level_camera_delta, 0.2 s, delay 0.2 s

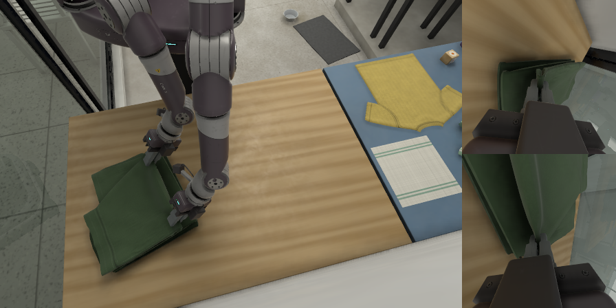R -263 771 364, -56 77 -31, -67 -64 -37, 9. L -166 770 177, -56 76 -33, -67 -65 -37, 10. Base. Camera 841, -1 89 45, 100 1 0

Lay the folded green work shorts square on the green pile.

R501501501500500500496 L502501501500500500496 B500500500
